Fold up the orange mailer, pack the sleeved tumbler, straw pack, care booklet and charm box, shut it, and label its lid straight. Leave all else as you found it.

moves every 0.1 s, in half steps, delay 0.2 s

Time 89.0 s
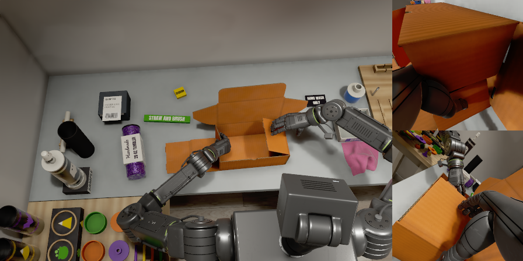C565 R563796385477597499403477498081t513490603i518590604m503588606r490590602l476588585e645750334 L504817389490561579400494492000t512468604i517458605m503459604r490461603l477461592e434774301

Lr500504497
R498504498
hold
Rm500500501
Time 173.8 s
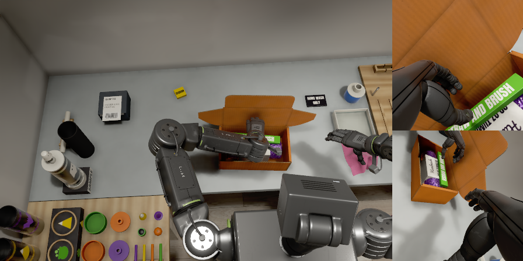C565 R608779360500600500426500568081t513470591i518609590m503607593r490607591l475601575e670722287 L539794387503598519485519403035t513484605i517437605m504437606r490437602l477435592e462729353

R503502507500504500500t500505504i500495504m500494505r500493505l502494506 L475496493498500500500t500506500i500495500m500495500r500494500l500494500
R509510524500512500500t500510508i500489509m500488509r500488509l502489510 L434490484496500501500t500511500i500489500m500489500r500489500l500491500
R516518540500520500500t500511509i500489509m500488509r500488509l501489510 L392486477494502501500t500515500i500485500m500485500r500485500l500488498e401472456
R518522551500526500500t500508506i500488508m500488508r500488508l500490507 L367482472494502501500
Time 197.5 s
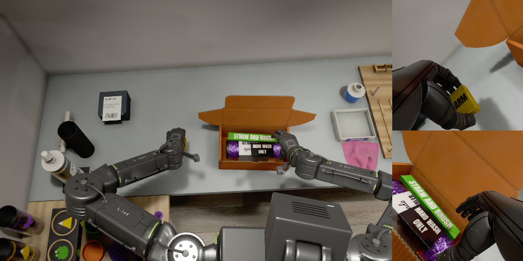C565 R558794371486597519474478594069t512498604i518581605m503580605r490581602l477581589e637750311 L471792377501599511495511401040t512492605i518438605m503439605r489439602l477443592e412717308

R621490469497450495500 L639512491506508493500e578532586
R621488469497450497500 L639512491506508491500e581534581
R621488471497452497500 L639512491506506491500e592536579
R620488474497454497500 L635512492506506491500e593536571
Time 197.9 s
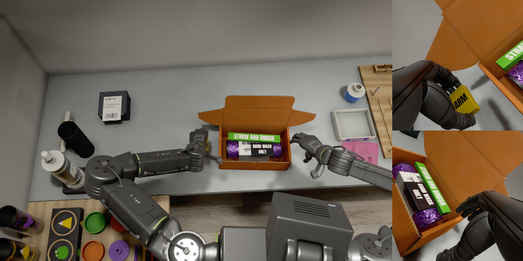C565 R576793366485598512449482584069t512498604i518581605m503580605r490581602l477581589e651735299 L492794377505599514492514401040t512492605i518438605m503439605r489439602l477443592e422720321

R617488478497456497500 L633512492506506493500e595538563
R615488478497454497500 L631512491506508493500e599538556
R612486475498452498500 L631512491506508493500e602536550
R584488479500462500500 L602508491506506493500
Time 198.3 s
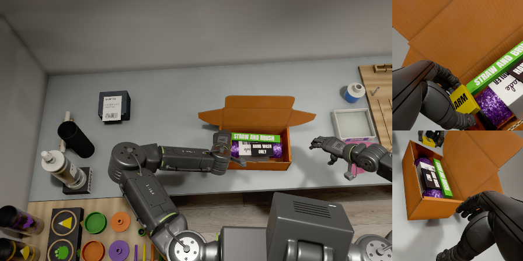C565 R595792362485599506430486570069t512498604i518581605m503580605r490581602l477581589e658723290 L513796376509598517489518402040t512492605i518438605m503439605r489439602l477443592e435725333

R550490486 L563504493
hold
R503496497500494500500
hold
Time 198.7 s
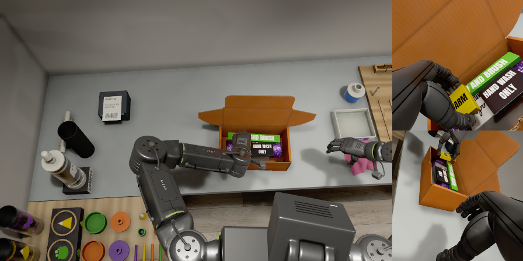C565 R608791359485599503418486555069t512498604i518581605m503580605r490581602l477581589e660721284 L528797375513597519487520403040t512492605i518438605m503439605r489439602l477443592e448730340

L498498500
R498498498
hold
hold
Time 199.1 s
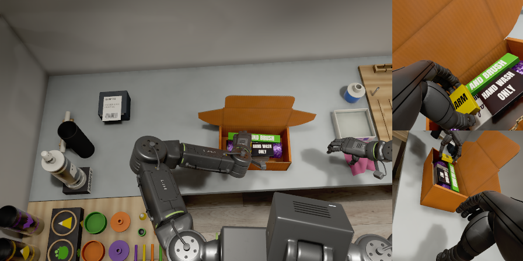C565 R608791359485599502417486554069t512498604i518581605m503580605r490581602l477581589e660721284 L529797375513597519487521403040t512492605i518438605m503439605r489439602l477443592e449731340

hold
R495498497 L494500499
hold
hold
hold
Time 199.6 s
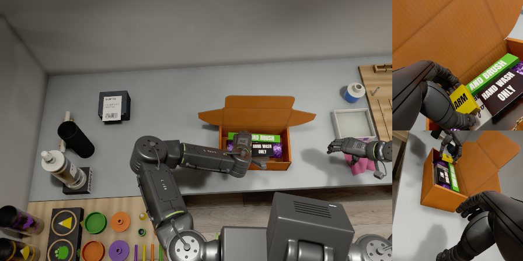C565 R608791359485599502417486554069t512498604i518581605m503580605r490581602l477581589e660721284 L529797376513597519487521403040t512492605i518438605m503439605r489439602l477443592e449731340

L499512506
L501526513500498500500
L501538513
L501542506
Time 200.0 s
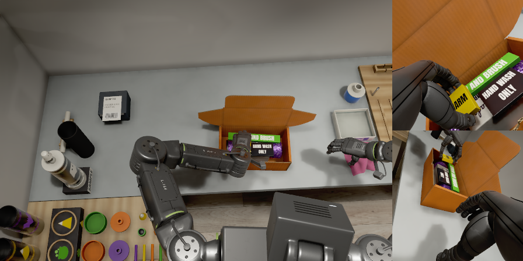C565 R608791359485599502417486554069t512498604i518581605m503580605r490581602l477581589e660721284 L528798376513597519487521403040t512492605i518438605m503439605r489439602l477443592e449731340

L498538502
L498530498
L498518498e508506502
Lm501505499
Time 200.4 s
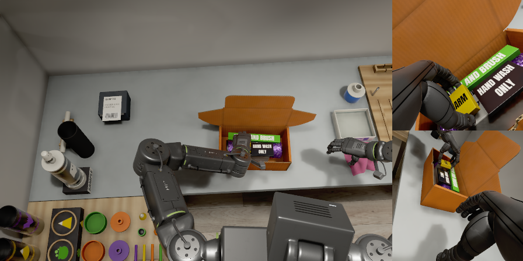C565 R608791359485599502417486554069t512498604i518581605m503580605r490581602l477581589e660721284 L529805378513597519488520403040t512492605i518438605m503439605r489439602l477443592e451735340

hold
hold
hold
Lt500490499i500505499m501504498
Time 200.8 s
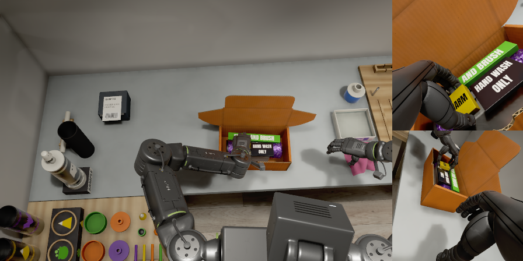C565 R608791359485599502417486554069t512498604i518581605m503580605r490581602l477581589e660721284 L529806378513597519488521403040t512491605i518438605m503439605r489439602l477443592e452736340

Lt500497500i500502500m500502500
Lt500501500i500499500m500499500r500499500l500499500
Lt500501500i500498500r500498500l500498500
Lt500501500i500498500m500498500r500497500l500497500
Lt500502500i500497500m500497500r500497500l500497500
